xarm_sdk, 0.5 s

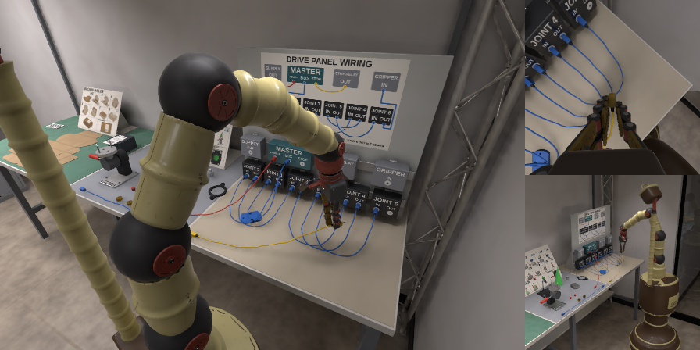R 560 -47 147, 16 -10 -98, -51 -86 0, 13. Base. Camera -60 -323 736, 62 58 -54, 67 -74 -3
arm.set_servo_cartesian([560.1, -46.6, 147.0, 179.8, -11.0, -30.9])
arm.set_gripper_position(82)
base.move(0.0, 0.0, 0.0)

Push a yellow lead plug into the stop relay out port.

arm.set_servo_cartesian([643.6, 9.6, 200.9, 180.1, -11.2, 0.3])
arm.set_gripper_position(0)
base.move(0.2, 0.1, 0.0)
